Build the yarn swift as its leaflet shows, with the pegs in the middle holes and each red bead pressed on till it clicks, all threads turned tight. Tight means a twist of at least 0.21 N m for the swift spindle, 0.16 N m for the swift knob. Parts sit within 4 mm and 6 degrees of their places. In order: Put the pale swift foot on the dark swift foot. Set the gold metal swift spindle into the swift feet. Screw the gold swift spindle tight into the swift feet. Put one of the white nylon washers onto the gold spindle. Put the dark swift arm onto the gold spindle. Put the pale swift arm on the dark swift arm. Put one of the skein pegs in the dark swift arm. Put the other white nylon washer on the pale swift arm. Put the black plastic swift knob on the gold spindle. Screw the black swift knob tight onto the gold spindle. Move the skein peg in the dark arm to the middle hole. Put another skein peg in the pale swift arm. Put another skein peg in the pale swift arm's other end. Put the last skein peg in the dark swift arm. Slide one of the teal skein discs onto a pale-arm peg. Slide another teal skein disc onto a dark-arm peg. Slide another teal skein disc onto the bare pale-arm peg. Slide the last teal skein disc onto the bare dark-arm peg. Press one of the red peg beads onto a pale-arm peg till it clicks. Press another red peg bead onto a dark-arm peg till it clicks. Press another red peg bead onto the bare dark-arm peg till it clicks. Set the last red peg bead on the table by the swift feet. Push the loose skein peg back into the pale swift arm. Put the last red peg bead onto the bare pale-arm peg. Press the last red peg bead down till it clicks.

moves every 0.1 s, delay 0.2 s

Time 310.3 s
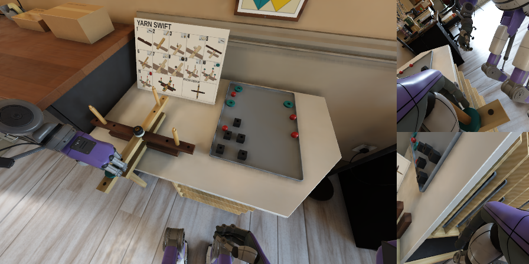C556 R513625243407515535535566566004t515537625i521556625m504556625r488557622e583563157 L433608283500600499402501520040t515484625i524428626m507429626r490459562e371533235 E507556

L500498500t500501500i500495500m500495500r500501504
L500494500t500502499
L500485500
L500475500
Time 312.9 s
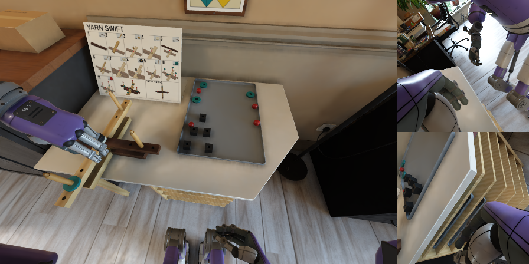C556 R513625243407515534535566566004t515537625i521556625m504556625r488557622e582563158 L433579283500600500402500520048t515485624i524422626m507422626r490460566e369533228 E507556

hold
hold
hold
hold
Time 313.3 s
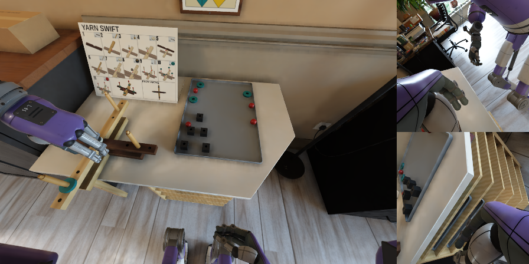C556 R513625242407515535535566566004t515537625i521556625m504556625r488557622e584563157 L433579283500600500402500520048t515485624i524422626m507422626r490460566e371533230 E507556

hold
L505500504500497500500
L512500508500494500500
L521499515500490500500
L529499522500485500500
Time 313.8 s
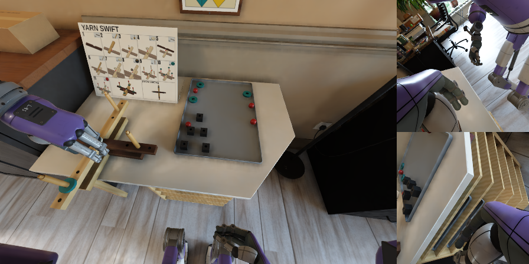C556 R513625243407515535535566566004t515537625i521556625m504556625r488557622e583563157 L433579283500600500402500518048t515485624i524422626m507422626r490460566e371533230 E507556

L534500527500482500500
L535500528500481500500
L535501530501480500500
L534503532501479499500
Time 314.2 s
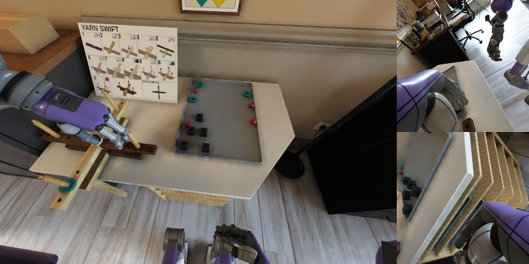C556 R513625243407515535535566566004t515537625i521556625m504556625r488557622e583563157 L444579291500600499400500500048t515485624i524422626m507422626r490460566e372531240 E507556

L532506533501479499500
L530508533501480500500
L530511534501480500500e517494539
L528513535501480499500e521495538
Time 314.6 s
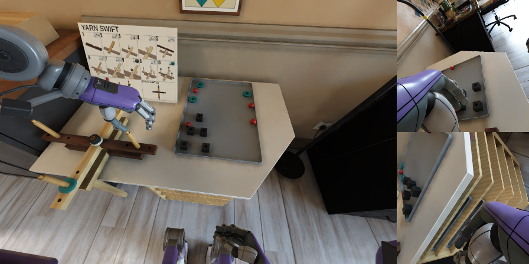C556 R513625243407515535535566566004t515537625i521556625m504556625r488557622e583563157 L458580304500600499404500471048t515485624i524422626m507422626r490460566e376529255 E507556

L526513536501480500500e521497536
L525515537501479500500e524500536
L524516539501479500500
L522516540501479500500
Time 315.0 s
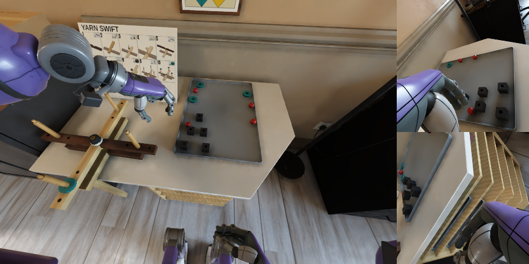C556 R513625243407515535535566566004t515537625i521556625m504556625r488557622e583563157 L469585318500600499416500446048t515485624i524422626m507422626r490460566e384528271 E507556

L520517541501479500500
L519517541501480500500
L518518541501480500500e533509527
L516519543501479500500e536509526
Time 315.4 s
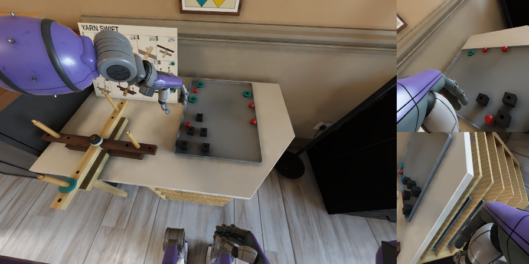C556 R513625243407515535535566566004t515537625i521556625m504556625r488557622e583563157 L479591334500600499435500424048t515485624i524422626m507422626r490460566e396530285 E507556

L514520543501479500500e536511523
L513520544501480501500e537514520
L512521545501480501500e541515519
L510521545501480500500e543515517
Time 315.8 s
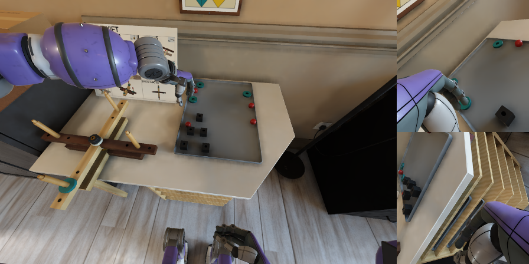C556 R513625242407515535535566566004t515537625i521556625m504556625r488557622e583563157 L486599352501600499459500409048t515485624i524422626m507422626r490460566e410533296 E507556

L508523543501481500500e543516514
L506522538501483501500
L504518527501488501500
L501512515501493500500
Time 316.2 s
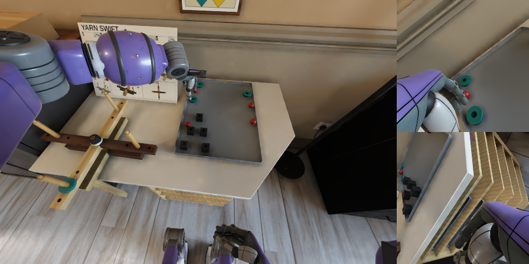C556 R513625242407515535535566566004t515537625i521556625m504556625r488557622e583563157 L491607369501600499485499401048t515485624i524422626m507422626r490460566e427539302 E507556

L499507507
L499504503
hold
hold
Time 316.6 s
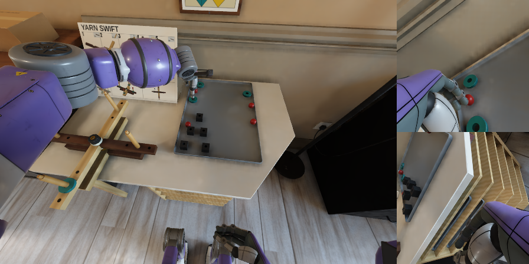C556 R513625242407515535535566566004t515537625i521556625m504556625r488557622e583563157 L492613377500600500497500400048t515485624i524422626m507422626r490460566e436544304 E507556

hold
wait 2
L499500501
hold
hold
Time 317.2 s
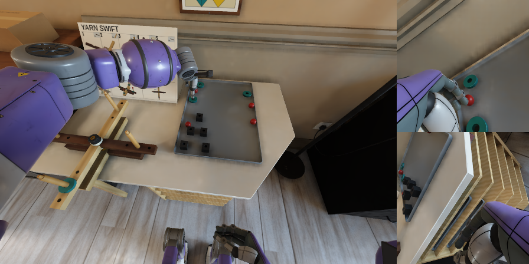C556 R513625242407515535535566566004t515537625i521556625m504556625r488557622e583563157 L492613377500600500497500400048t515485624i524422626m507422626r490460566e436544304 E507556

hold
L499504499t500502500i500498500m500498500
L499510498
L499518498
L499524499t500498500i499501500m500501500
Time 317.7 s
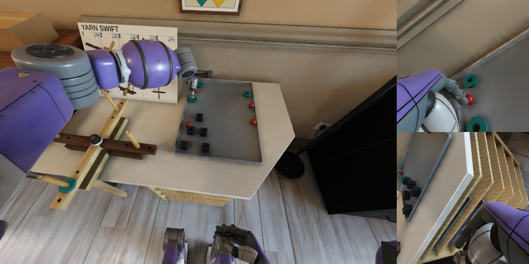C556 R513625242407515534535566566004t515537625i521556625m504556625r488557622e583563157 L491614377500600500497500400050t515486624i524421626m507421626r490460566e436544304 E507556

L500521500t501494500i499503500m499503500r500500499
L500514500t500498500i500502500m500502500r500499500
L500506500m500501500
Lr500500501
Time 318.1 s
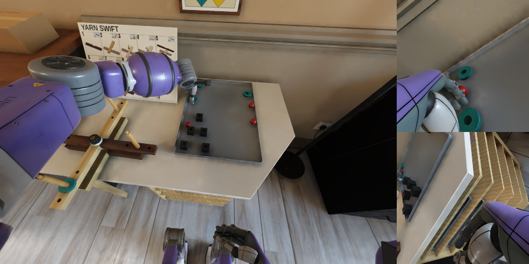C556 R513625242407515534535566566004t515537625i521556625m504556625r488557622e583563157 L491622377500600500497500400046t515483624i523422626m506422626r490460565e438549303 E507556

Lt500501500
Lt500498500i500503500m500503500
Lt500492500i500509500m500509500
Lt500488500i500513500m500512500
Lt500489500i500511500m500512500
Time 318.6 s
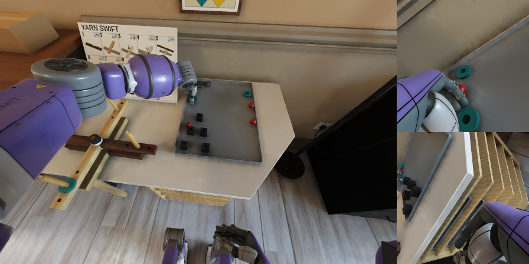C556 R513625242407515535535566566004t515537625i521556625m504556625r488557622e583563157 L491623377500600500497500400045t515483624i524424626m507423626r490460566e438550303 E507556

Lt501500500i499502500m500501500
Lt501497499i499501499m500502498r500500498
Lr500500497
hold
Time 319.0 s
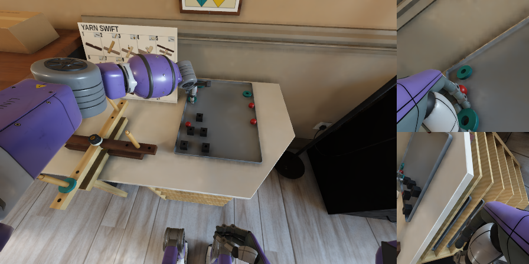C556 R513625242407515535535566566004t515537625i521556625m504556625r488557622e583563157 L491623377500600500497500400035t515480625i524431626m507429626r490460566e438550303 E507556

Lm500501499r500500497
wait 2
L500499500
L500497500
L500493500
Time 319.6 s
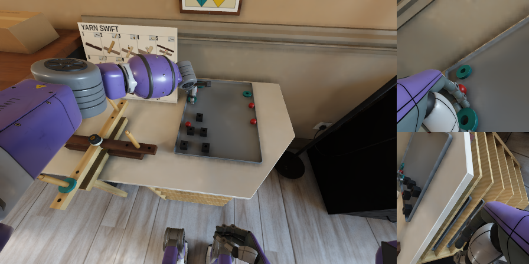C556 R513625242407515535535566566004t515537625i521556625m504556625r488557622e583563157 L491623377500600500497500400035t515479624i524430626m507429625r490460562e438550303 E507556

L500489500e498490502
L500483500
L500480501
L500483500
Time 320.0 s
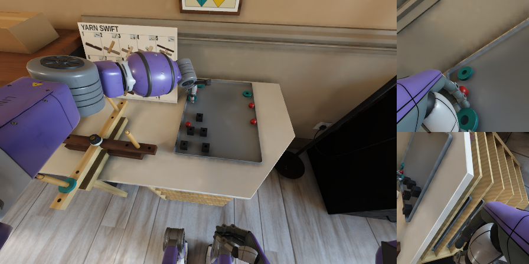C556 R513625242407515535535566566004t515537625i521556625m504556625r488557622e583563157 L491621377500600500497500400035t515479624i524430626m507429625r490460562e437548303 E507556

L500487500
L500493500
hold
hold
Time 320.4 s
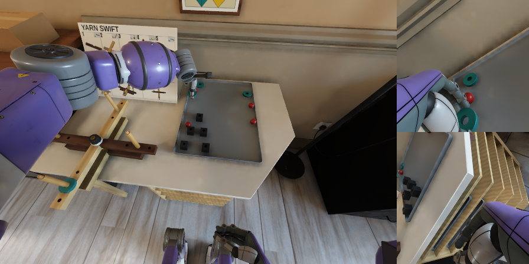C556 R513625243407515535535566566004t515537625i521556625m504556625r488557622e583563157 L491614377500600500497500400035t515479624i524430626m507429625r490460562e435544304 E507556

hold
L500493500
L499484499
L495472495
L490464489
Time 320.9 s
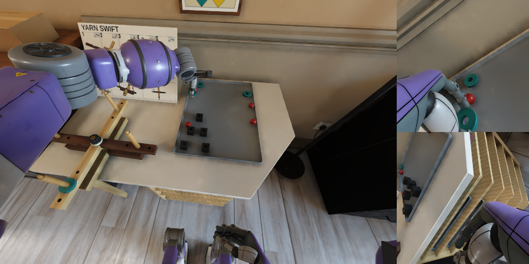C556 R513625242407515534535566566004t515537625i521556625m504556625r488557622e583563157 L491612377500600500497500400035t515479624i524430626m507429625r490460562e435543304 E507556

L484459482e471474495
L477460476
L470464471
L467471468
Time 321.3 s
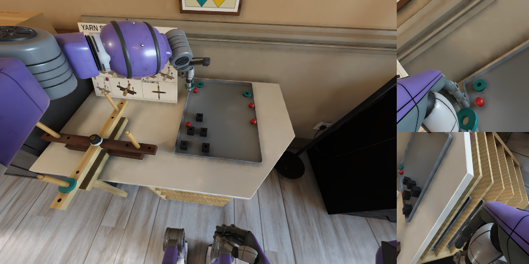C556 R513625242407515534535566566004t515537625i521556625m504556625r488557622e583563157 L487599373500600501497501400035t515479624i524430626m507429625r490460562e427536303 E507556

L463477466
L460483465e457489473
L457486465
L456489465498500500500
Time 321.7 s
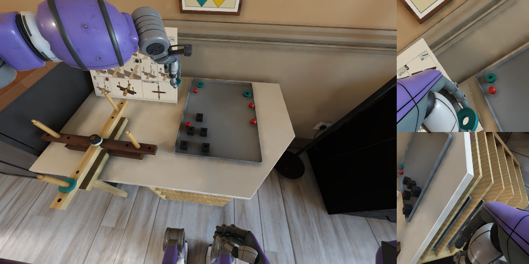C556 R513625242407515534535566566004t515537625i521556625m504556625r488557622e583563157 L474586360500600501497501400035t515479624i524430626m507429625r490460562e409529295 E507556

L454489467
L452489468
L451490469
L451491470
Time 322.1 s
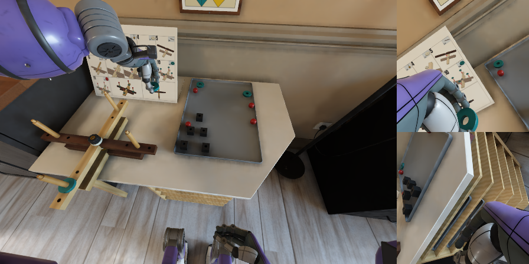C556 R513625242407515534535566566004t515537625i521556625m504556625r488557622e583563157 L457580346501600500497500400035t515479624i524430626m507429625r490460562e391527280 E507556

L450492473
L450493475
L449493476
L449493477499500499500
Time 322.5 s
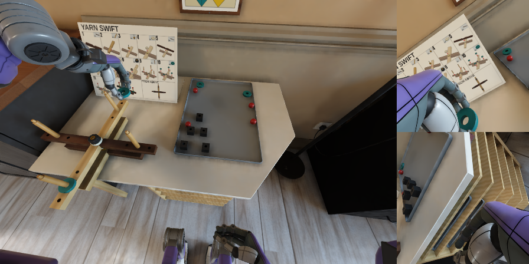C556 R513625242407515534535566566004t515537625i521556625m504556625r488557622e583563157 L436576334501600500497500400035t515479624i524430626m507429625r490460562e378528259 E507556

L448494480
L447495481
Re500500501 L447496483e498509461
L445496484e500510466
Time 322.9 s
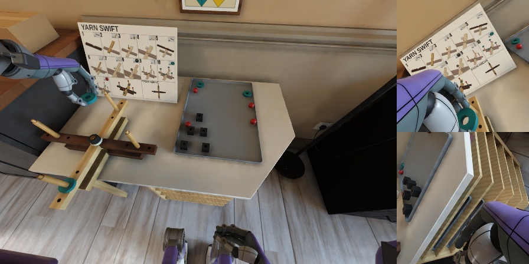C556 R513625242407515534535566566004t515537625i521556625m504556625r488557622e583563157 L415574324502600499497500400035t515479624i524430626m507429625r490460562e372531237 E507556

L445497487e502509474
L446499488
L449500490499499500500
L456503491
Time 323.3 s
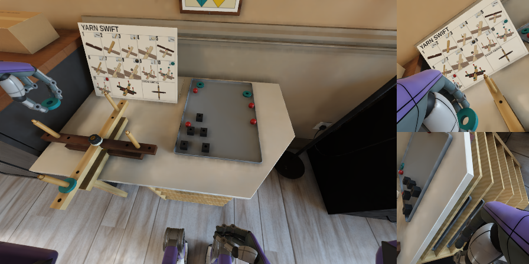C556 R513625243407515535535566566004t515537625i521556625m504556625r488557622e583563157 L393572318502600499497499400035t515479624i524430626m507429625r490460562e371535222 E507556

L471505495
L483506497
L493504499
L497501500
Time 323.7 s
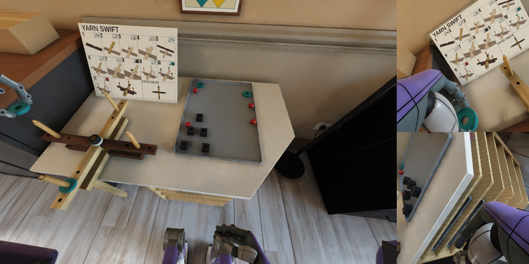C556 R513625243407515534535566566004t515537625i521556625m504556625r488557622e583564157 L375573314502600498497498400035t515479624i524430626m507429625r490460562e372536217 E507556

hold
hold
hold
hold
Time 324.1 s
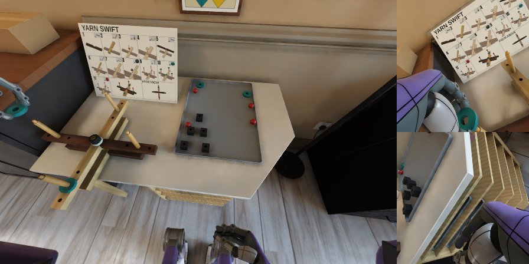C556 R513625243407515535535566566004t515537625i521556625m504556625r488557622e583564157 L373574314502600498498498400035t515479624i524430626m507429625r490460562e372536217 E507556

L500504500
L499509500500501499500
L498516500499501499500e500503501
L498521500499500499500e500503501
L500521500e501504500
L500518500e500500499
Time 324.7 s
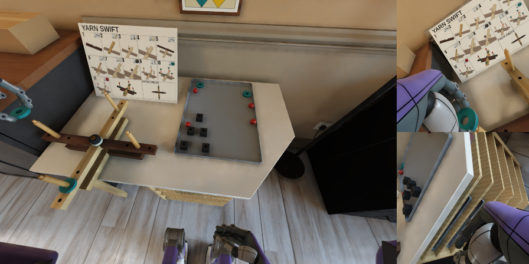C556 R513625242407515535535566566004t515537625i521556625m504556625r488557622e583563157 L372578314503600498497498400035t515479624i524430626m507429625r490460562e372536217 E507556

L500514501e500499500
L500512500e500501500
L500506500
L500505500
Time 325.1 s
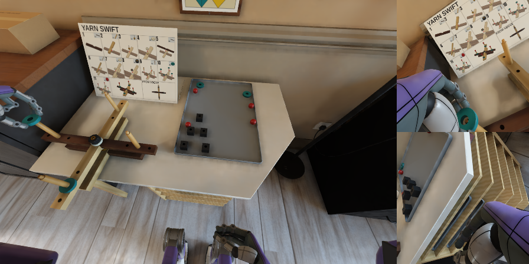C556 R513625242407515534535566566004t515537625i521556625m504556625r488557622e583563157 L372585314503600497497497400035t515479624i524430626m507429625r490460562e372536217 E507556

hold
hold
hold
L500505500
